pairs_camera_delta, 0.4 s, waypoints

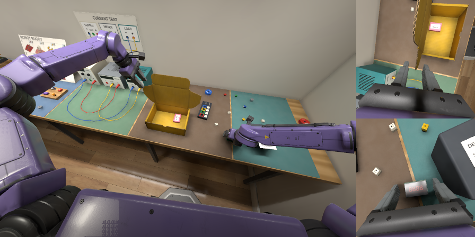R 307 103 659, 17 19 97, 93 28 -22, 86. L -190 -190 625, 32 43 84, -22 90 -38, 36. Base. Camera 1462, 0 -59 -81

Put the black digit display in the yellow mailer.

R: position x=+0 y=+0 z=+0 rotation rx=+0.0 ry=+0.1 rz=+0.1 grip=-35 | L: position x=+0 y=+0 z=+0 | base forward=+0 left=+0 turn_left=+0.0
